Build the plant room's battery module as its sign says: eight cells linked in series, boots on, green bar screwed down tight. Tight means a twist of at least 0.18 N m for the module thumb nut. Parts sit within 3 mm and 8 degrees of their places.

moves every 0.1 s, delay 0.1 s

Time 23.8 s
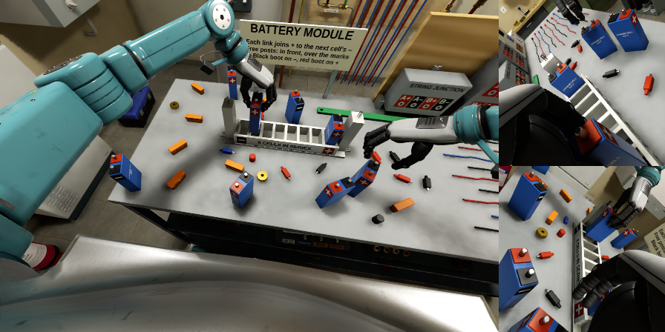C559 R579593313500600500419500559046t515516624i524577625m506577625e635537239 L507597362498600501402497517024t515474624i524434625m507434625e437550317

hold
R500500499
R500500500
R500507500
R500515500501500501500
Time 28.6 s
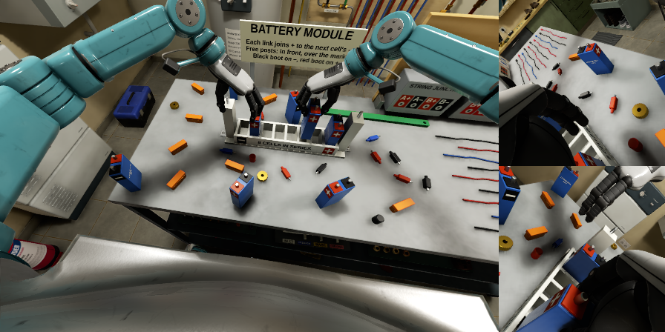C559 R546597355500600501401499516024t516526624i524565625m506566625e600543290 L491590346498600501406497534074t515498625i524409625m506409625e416550313

L448503481499520500500e469502484
L447504481499520500500e471500484
L447504481499520500500e472498483
L448503481499519500500
L448503480498519500500
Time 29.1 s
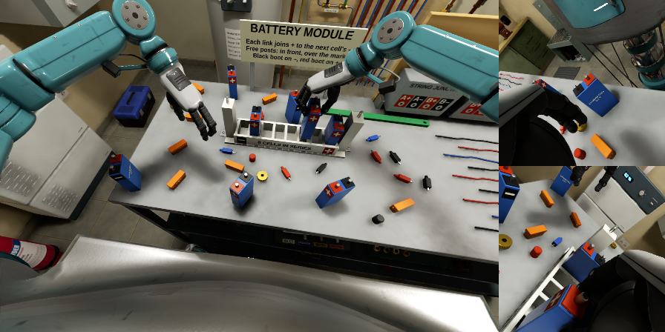C559 R546597355500600501401500517024t516526624i524565625m506566625e600543290 L466591337499600502421498562079t515500624i524407625m506407625e399550304

L448503481499520500500
L447503481499520500500
L447503481499519500500
L448503481499519500500
L450504481499519500500
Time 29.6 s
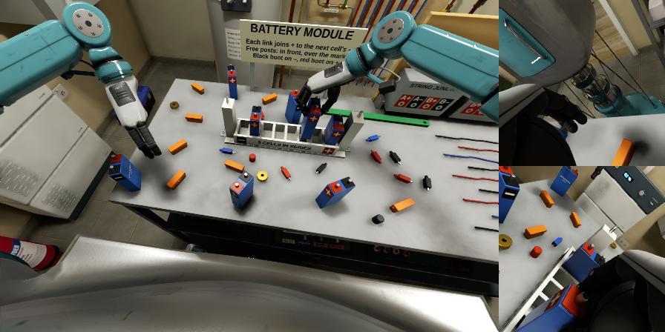C559 R547597355500600501401500517024t516526624i524565625m506566625e600543290 L439592327500600501447499585079t515500624i524407625m506407625e386549293

L454503483499518501500e483491480
L464502487499513501500
L476501491499509500500
L488501495
L496500498
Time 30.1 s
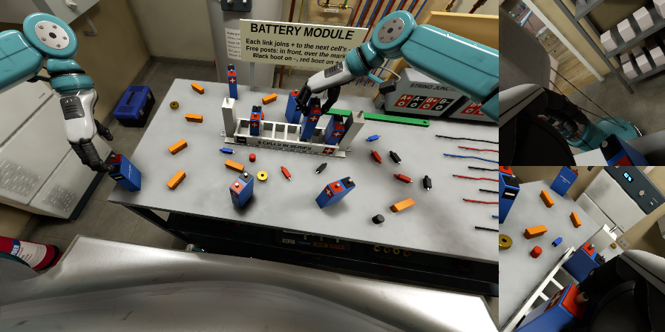C559 R547597355500600501401500517024t516526624i524565625m506566625e601543290 L415593318500600500475500597079t515500624i524407625m506407625e378545283

hold
hold
L499508500
L499517500501500500500
L499524500
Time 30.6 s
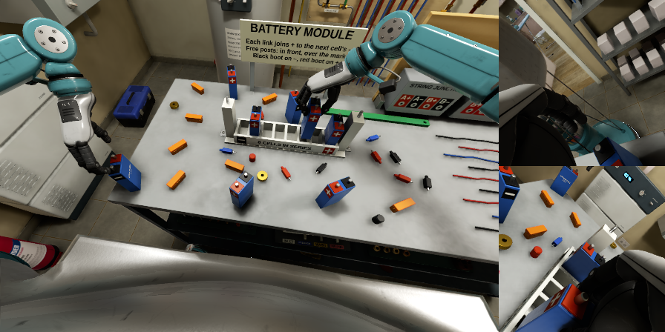C559 R547597355500600501401500517024t516526624i524565625m506566625e601543290 L414596318500600499476501597079t515500624i524407625m506407625e378545283

L499527499t500498500i500503500m500503500
L500527499t500495500i500505500m500505500
L500523500i500505500
L500518500t500495500i500505500m500505500
L500514499t500496500i500505500m500505500
